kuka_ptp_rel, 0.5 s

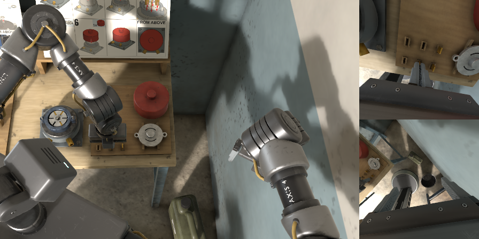R joints -16 140 35 117 -72 46 147, 402 -374 341, 0 0 -100, 0 -100 0, 110. L joints 106 1 -118 121 -58 0 56, 381 43 33, 1 -1 -100, 50 -87 1, 3. Torso joints 651. Camera 17 -257 1210, 43 11 -90, 44 -89 10

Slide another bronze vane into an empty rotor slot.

R: PTP_REL {A1 0.05, A2 0.11, A3 0.04, A4 -0.08, A5 -0.04, A6 0.13, A7 -0.03}
L: PTP_REL {A1 6.77, A2 7.09, A3 1.71, A4 8.48, A5 -0.14, A6 3.89, A7 -5.86}
L: GRIP(0.0)
